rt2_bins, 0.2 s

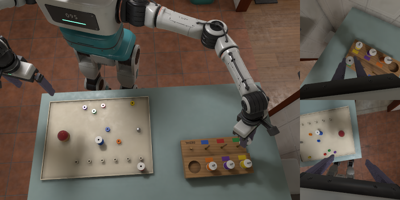R 435 -68 243, 0 0 -100, 0 -100 0, 128. L 405 776 132, 20 28 -94, 83 -56 0, 31. Base. Camera 691 455 1030, -37 -10 -92, -25 97 0

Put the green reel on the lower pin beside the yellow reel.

0 128 128 128 128 128 128 0 128 128 116 128 128 128 201 128 128 128
